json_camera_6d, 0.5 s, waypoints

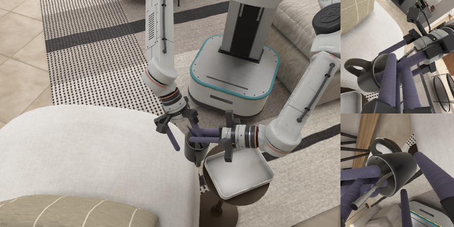R 72 87 831, 42 81 40, -89 45 3, 93. L 72 67 785, -91 1 41, -16 -93 -32, 13. Camera 1351, 0 -60 -80
{"right": {"position": [0.072, 0.087, 0.831], "rotation": [0.157, 0.374, -0.914, -0.894, 0.448, 0.030], "gripper": 0.093}, "left": {"position": [0.072, 0.067, 0.785], "rotation": [-0.382, 0.357, -0.853, -0.156, -0.934, -0.321], "gripper": 0.013}}

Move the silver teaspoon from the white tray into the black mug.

{"right": {"position": [0.072, 0.087, 0.831], "rotation": [0.156, 0.371, -0.915, -0.893, 0.449, 0.030], "gripper": 0.071}, "left": {"position": [0.072, 0.070, 0.788], "rotation": [-0.382, 0.353, -0.854, -0.155, -0.936, -0.317], "gripper": 0.028}}
